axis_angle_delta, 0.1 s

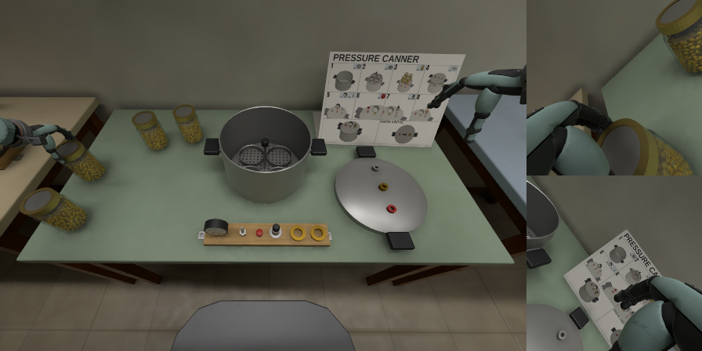R 477 -360 313, 0 0 -100, 99 17 0, 81, tips 13 -10 103, 18 89 104, 3 90 105. L 570 570 123, 0 0 -100, -99 -17 0, 68, tips 12 0 104, 17 -80 105, 4 -80 105. Base. Head 0 45. Camera 162 1 576, 57 0 -82, 0 -100 0

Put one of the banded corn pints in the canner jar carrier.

right position: 0.0 0.0 0.0; rotation: 1.00 0.01 0.04 0.1
left position: 0.0 0.0 0.1; gripper: 5.2; thumb: 0.2 -3.0 -0.2; index: 0.0 2.2 0.0; middle: 0.0 1.1 0.0
base: 0.0 0.0 0.0
